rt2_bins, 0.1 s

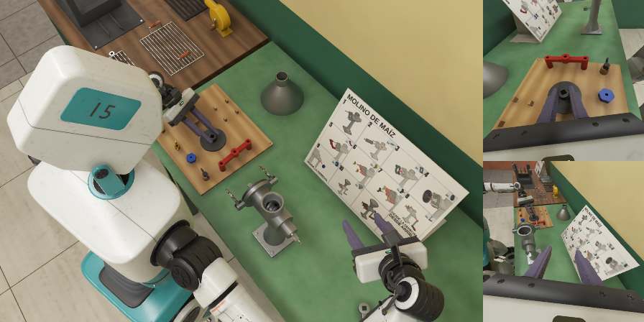R 341 -467 1157, 49 59 -64, 77 -64 0, 60. L 444 117 835, 6 -75 -66, -100 -9 0, 27. Base. Camera -42 -536 2096, 33 36 -88, 62 -78 -9

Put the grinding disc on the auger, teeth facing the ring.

0 128 128 128 128 128 128 135 128 128 135 128 128 128 255 128 128 128
